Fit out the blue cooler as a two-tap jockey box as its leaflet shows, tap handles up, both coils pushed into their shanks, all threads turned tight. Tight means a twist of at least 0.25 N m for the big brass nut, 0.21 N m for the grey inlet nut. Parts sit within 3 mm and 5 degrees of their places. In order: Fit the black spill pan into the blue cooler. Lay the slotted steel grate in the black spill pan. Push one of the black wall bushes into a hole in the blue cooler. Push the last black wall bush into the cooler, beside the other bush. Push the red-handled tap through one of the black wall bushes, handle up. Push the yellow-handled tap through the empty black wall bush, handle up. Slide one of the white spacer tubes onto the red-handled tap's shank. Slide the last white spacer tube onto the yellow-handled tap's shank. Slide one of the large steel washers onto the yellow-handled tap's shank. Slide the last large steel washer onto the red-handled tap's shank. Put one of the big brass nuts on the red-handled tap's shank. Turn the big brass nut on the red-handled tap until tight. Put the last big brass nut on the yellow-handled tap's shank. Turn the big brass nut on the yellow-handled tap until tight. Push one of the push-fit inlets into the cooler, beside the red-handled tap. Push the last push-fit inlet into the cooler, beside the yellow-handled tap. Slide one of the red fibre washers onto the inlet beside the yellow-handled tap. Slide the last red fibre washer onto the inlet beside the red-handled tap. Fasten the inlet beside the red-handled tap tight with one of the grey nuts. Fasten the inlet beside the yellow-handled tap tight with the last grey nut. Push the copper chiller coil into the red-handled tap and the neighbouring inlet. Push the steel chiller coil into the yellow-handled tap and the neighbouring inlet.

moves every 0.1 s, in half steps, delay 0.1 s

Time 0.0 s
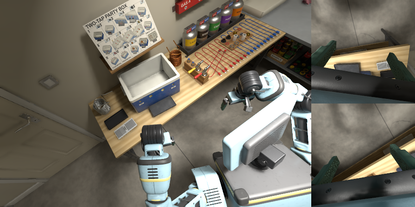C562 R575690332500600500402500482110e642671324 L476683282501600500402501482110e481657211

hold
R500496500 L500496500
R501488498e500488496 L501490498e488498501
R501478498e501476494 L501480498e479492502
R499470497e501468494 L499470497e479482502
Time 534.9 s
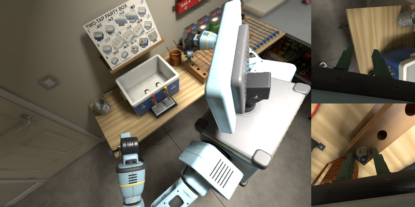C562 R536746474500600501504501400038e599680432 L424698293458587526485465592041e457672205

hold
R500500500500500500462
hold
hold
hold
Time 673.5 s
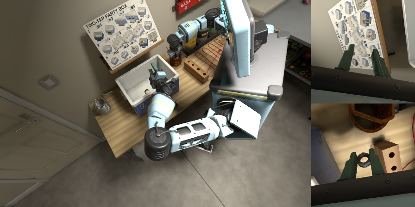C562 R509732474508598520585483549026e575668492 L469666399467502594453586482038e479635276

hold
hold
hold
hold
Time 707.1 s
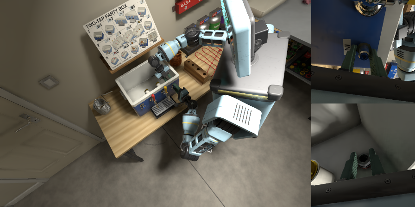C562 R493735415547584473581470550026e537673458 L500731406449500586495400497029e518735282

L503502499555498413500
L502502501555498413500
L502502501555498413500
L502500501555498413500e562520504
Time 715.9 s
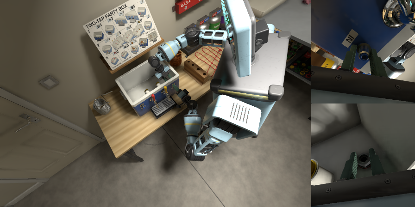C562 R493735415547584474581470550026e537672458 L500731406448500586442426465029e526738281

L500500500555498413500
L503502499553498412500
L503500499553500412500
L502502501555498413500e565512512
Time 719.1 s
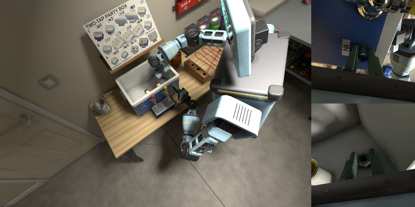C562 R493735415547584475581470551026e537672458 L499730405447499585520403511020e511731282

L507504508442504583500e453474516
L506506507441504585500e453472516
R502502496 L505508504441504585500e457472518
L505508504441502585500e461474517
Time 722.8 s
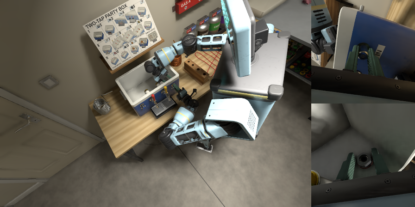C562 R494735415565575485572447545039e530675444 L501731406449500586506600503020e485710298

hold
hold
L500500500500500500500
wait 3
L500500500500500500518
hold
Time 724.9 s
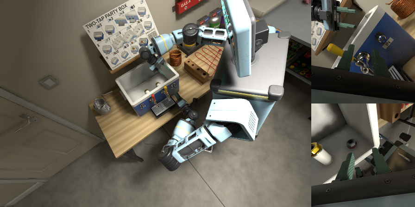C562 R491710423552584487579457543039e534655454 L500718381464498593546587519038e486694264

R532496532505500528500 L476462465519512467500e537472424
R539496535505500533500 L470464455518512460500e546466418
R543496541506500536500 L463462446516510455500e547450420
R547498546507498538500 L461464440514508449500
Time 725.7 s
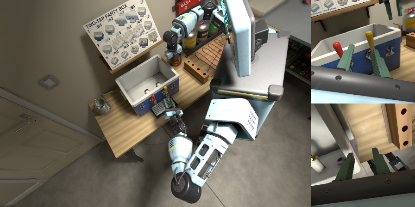C562 R511708441506600497589496545039e572645490 L485707360473505596591535524038e506671234

R599496576511470514500e630508548 L446508425483486435500
R603504578510462502500 L446510427481482436500
R589510565507462494500 L456506438484482444500
R563520544502470490500 L471504458489484462500
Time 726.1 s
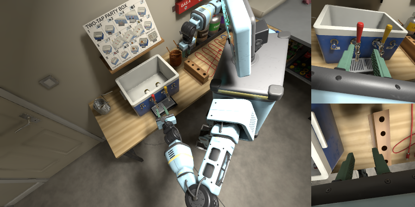C562 R532708457497600504577500564039e599649498 L473708344471532591595495532038e517661227

R543520531500474487500 L476500471494484475500
R534518527499476484500e526510501 L480500476494484480500
R537518526500478487500 L482500476494484480500
R539518526500476487500 L482494476494482480500
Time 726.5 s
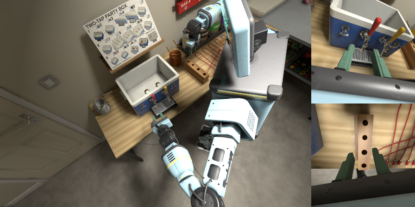C562 R541712464505600504562494578039e607652499 L468709338469542585588479542038e520657226

R547532532498470479500 L479498473495476473500
R551536539496464474500 L474492470495468472500
R554538540495462472500 L471492467494464471500
R550534536496464474500 L470488464495456467500
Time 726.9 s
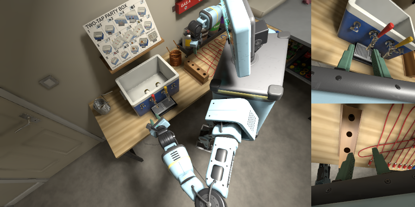C562 R552719471519598504540488591039e611656499 L463708332462553576572466560038e522655225

R543530531497468479500 L467484461496446465500
R525518518499480488500 L467482461495440467500
R508506506 L471482463494438469500
L470480464494438469500
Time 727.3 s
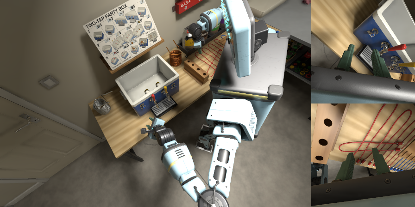C562 R559724476530595507521486597039e613658499 L456704323450567555533456583038e521657226

L472480465494438469500
L475482464493438468500
L478484466492442470500
L482486472494452475500
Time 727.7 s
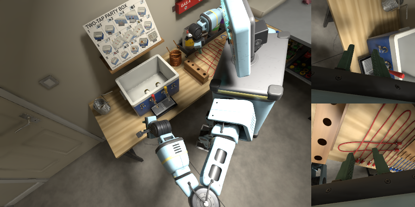C562 R559724476530595507521486597039e613658499 L449699314448582524478460589038e510661231

L489490480497464483500
L496494489498480490500
hold
hold
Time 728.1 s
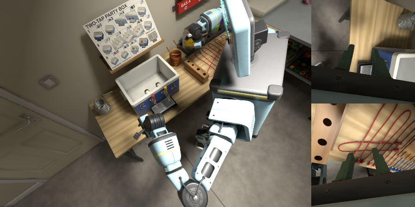C562 R559724476530595507521486597039e613658499 L448698312452587514460464584038e505663234

hold
B501501500
B502505500
B504511499
B507517499
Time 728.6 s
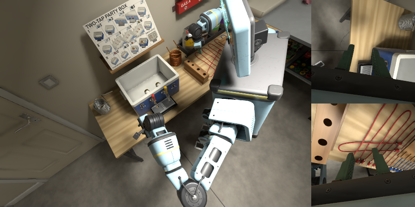C562 R558724475530595507521486597039e612658498 L447698311452587514460465584038e504663233

B510522499
B512526499
B513530498
B514533498
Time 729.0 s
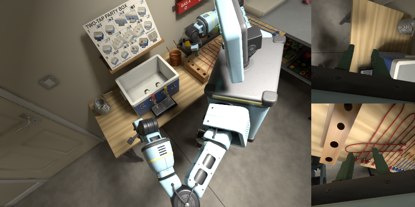C562 R550724468530595507521486597039e603658490 L438698304452587514460464585038e494663225

B515535498
B516536499
B516536499
B515535498
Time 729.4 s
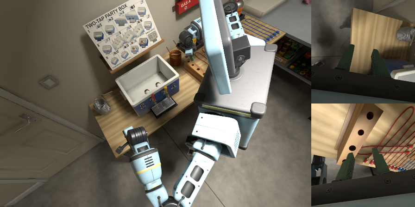C562 R538724457530595507522486597039e591658479 L425698294452587514460464585038e481663215

L500500500 B514533498
B513530498
B512527499
B510522499
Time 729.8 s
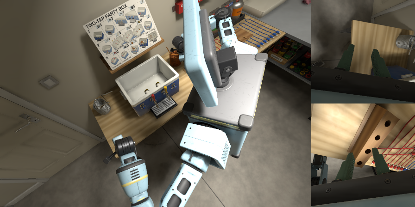C562 R527724448530595507522486596039e580658469 L413698285452587514461464585038e469663206

B508517499
B505512499
B502507500
hold
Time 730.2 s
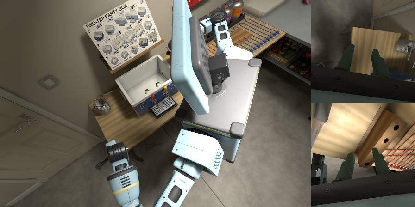C562 R522724443530595507522486596039e576658465 L407698281452587515461464585038e464663202

hold
hold
hold
hold
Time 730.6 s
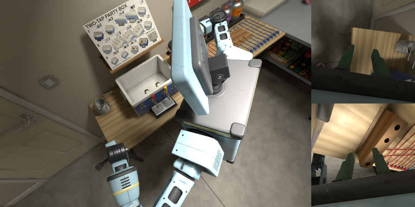C562 R522724443530595507522486596039e576658465 L408698281452587514461464585038e464663202

hold
hold
hold
R497504512504522502500
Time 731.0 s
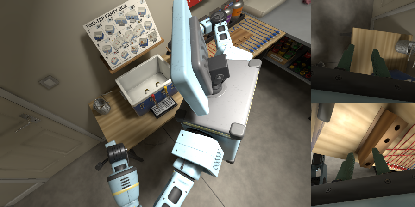C562 R522724443530595507524486596039e576658465 L408698280452587514461464585038e464663202

R492508523509546504500
R488512532512566508500
R486514540514578508500
R485514543516584507500
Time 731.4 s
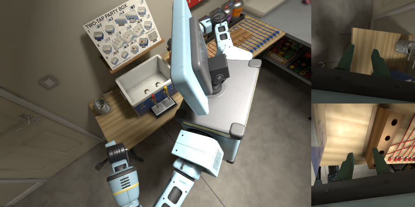C562 R519726451528596501569480570039e578659465 L408698280452587514461464585038e464663202

R483512543516586507500e509500500
R485514542516586509500e507498499
R485512543516586509500
R487512543516586507500
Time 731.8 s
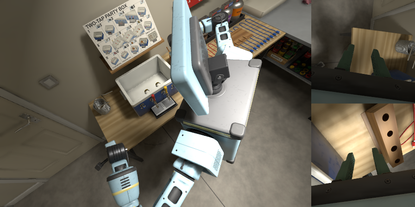C562 R516729459522598496596479519039e579659465 L408698280452587514461465585038e464663202

R488508541516588507500
R491506538515588505500
R494504537514588504500
R498500534512586503500
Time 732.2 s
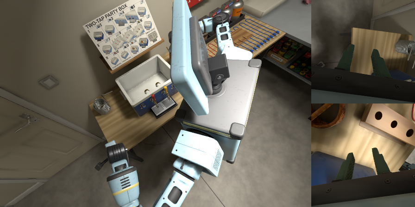C562 R514730467515599495587484454039e581661465 L408698280452587514461464585038e464663202

R501496531512588503500e512496499
R502494529512588503500e514494498
R505490528510588502500e514498498
R510488527508588502500e517500497
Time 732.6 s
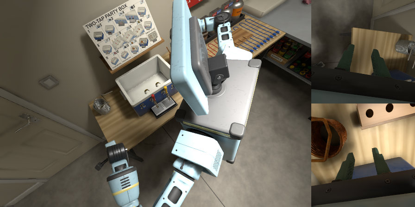C562 R515729475510599495533492406039e583660464 L408698280452587514461464585038e464663202

R511488525506588501503e517500497
R509486524506590501500
R509488524506588501500
R506490525504588500500
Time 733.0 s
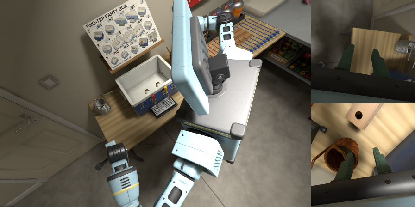C562 R517726479506600494476496403042e587660464 L408698280452587514461464585038e464663202

R503492528504588500500
R499496530504590500500
R496500533504590500500
R490502535504588500500e490494502
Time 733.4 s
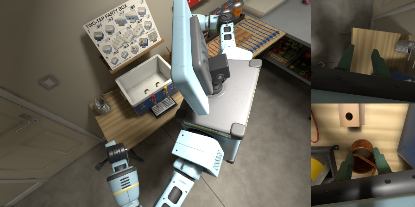C562 R517725486503600494421499439042e587661464 L408698280452587514461464585038e464663202

R488504536504588500500e483492503
R484506539504590500500e476494504
R481512542504588500500
R478516543503588499500
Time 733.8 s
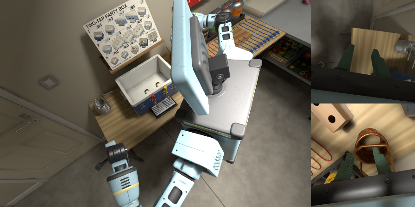C562 R514727494501600496400501501042e582659465 L408698280452587514461464585038e464663202

R474516543503590499500
R474516543503590499500
R476516544503588499500e453496503
R475516546504588500500
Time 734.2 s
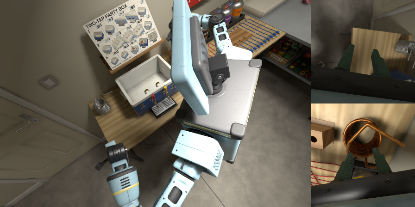C562 R508731504500600497422502563042e572660466 L408698280452587514461464585038e464663202

R476514544504586500500
R480512535503570499500
R487508525502550501500
R492506512502526501500
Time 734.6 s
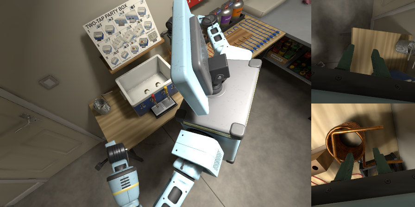C562 R504733511500600500465500593042e563661465 L408698280452587514461464585038e464663202

hold
hold
R500498500500500500500
hold
R500502500
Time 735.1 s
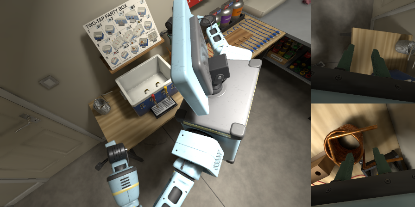C562 R503733512500600500468500595042e562661465 L408698280452587514461464585038e464663202

R503518497
R505534494500500500494
R504550495
R501556498
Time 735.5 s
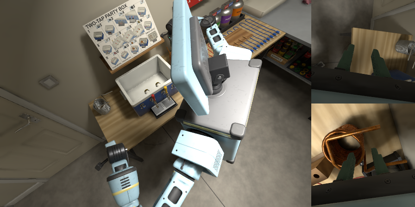C562 R504740511500600500468500595036e562664465 L408698280452587514461464585038e464663202

R500548500
R500536500500500500495
R500532500e487508499
R500530500
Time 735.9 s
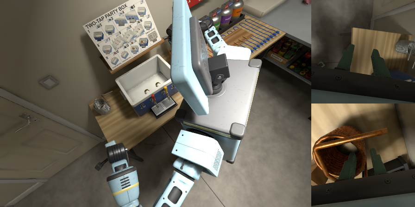C562 R504749511500600500468500595031e560667465 L408698280452587514461464585038e464663202

R500524500
R500516500
R500510500
hold
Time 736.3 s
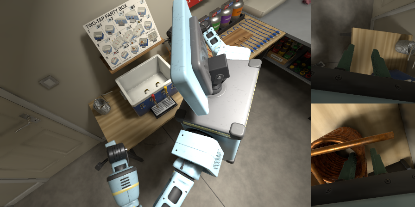C562 R504753511500600500468500595031e558669465 L408698280452587514461464585038e464663202

hold
R500498500500500500469
hold
hold
hold
